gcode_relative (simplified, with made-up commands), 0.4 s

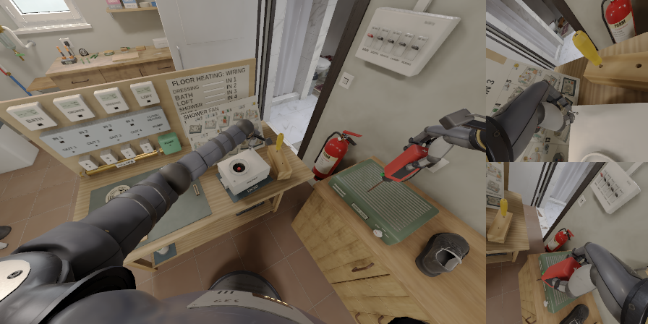R 469 -400 389, 0 0 -100, 99 -15 0, 35, tips 27 22 124, 20 73 126, 3 71 125, -13 63 121, -28 67 109. L 720 50 133, 7 14 -99, -94 33 -2, 0, tips 15 -34 124, 16 -55 125, 6 -44 71, -10 -41 63, -21 -39 57. Base. Head 8 50. Camera 127 10 716, 64 9 -77, 14 -99 0

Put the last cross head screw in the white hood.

T1 G91 G1 X0.0 Y0.0 Z0.0 A0.0 B0.0 C0.0 S19.9
T2 G91 G1 X-0.1 Y0.4 Z-12.5 A-0.1 B-0.2 C0.0 S0.5
